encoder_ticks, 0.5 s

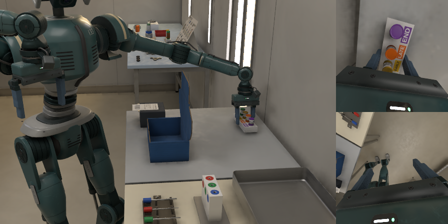R joints -17 121 30 117 -59 85 -141, 362 -316 1178, 0 0 -100, 0 -100 0, 110. L joints 55 59 -60 42 88 -72 -66, 491 580 874, 13 -12 -99, -68 -73 0, 56. Torso joints 470. Base. Camera 1187 -825 1521, -58 72 -37, 78 63 0
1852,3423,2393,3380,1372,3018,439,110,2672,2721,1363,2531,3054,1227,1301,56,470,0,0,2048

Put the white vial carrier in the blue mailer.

1852,3422,2392,3381,1371,3018,439,110,2720,2768,1336,2600,3064,1186,1340,48,471,0,0,2048
